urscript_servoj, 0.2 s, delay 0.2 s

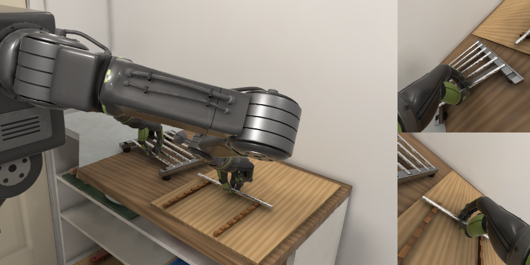R joints 73 59 -109 113 12 -52 93, 492 -253 27, 17 0 -99, 98 -2 17, 4, tips 16 38 123, 24 58 125, 7 58 125, -10 40 63, -21 39 57. L joints 64 31 -93 108 22 -69 80, 486 47 37, 9 -2 -100, -98 18 -9, 4, tips 15 -39 123, 23 -58 125, 6 -58 124, -10 -41 61, -21 -40 55. Torso joints 459. Base. Camera -238 -731 524, 72 59 -37, 65 -76 4
servoj([1.2787, 1.0327, -1.9024, 1.9705, 0.2152, -0.9086, 1.6188]) # right
rq_move(243) # right
set_thumb([0.016, 0.038, 0.123]) # right
set_index([0.024, 0.058, 0.125]) # right
set_middle([0.007, 0.058, 0.125]) # right
set_ring([-0.010, 0.040, 0.063]) # right
set_little([-0.021, 0.039, 0.057]) # right
servoj([1.1223, 0.5444, -1.6222, 1.8777, 0.3830, -1.2031, 1.3893]) # left
rq_move(244) # left
set_thumb([0.015, -0.039, 0.123]) # left
set_index([0.023, -0.058, 0.125]) # left
set_middle([0.006, -0.058, 0.124]) # left
set_ring([-0.010, -0.041, 0.061]) # left
set_little([-0.021, -0.040, 0.055]) # left
set_torso([0.459])
set_base([0.000, 0.000, 0.0000])

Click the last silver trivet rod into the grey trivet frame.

servoj([1.3315, 1.0591, -1.8990, 2.0185, 0.2748, -0.9319, 1.5778]) # right
rq_move(255) # right
set_thumb([0.018, 0.056, 0.116]) # right
set_index([0.022, 0.048, 0.121]) # right
set_middle([0.006, 0.048, 0.120]) # right
set_ring([-0.010, 0.040, 0.059]) # right
set_little([-0.021, 0.040, 0.053]) # right
servoj([1.1309, 0.5477, -1.6151, 1.8906, 0.3950, -1.2154, 1.3849]) # left
rq_move(255) # left
set_thumb([0.016, -0.050, 0.119]) # left
set_index([0.022, -0.050, 0.122]) # left
set_middle([0.005, -0.050, 0.121]) # left
set_ring([-0.010, -0.042, 0.057]) # left
set_little([-0.021, -0.041, 0.052]) # left
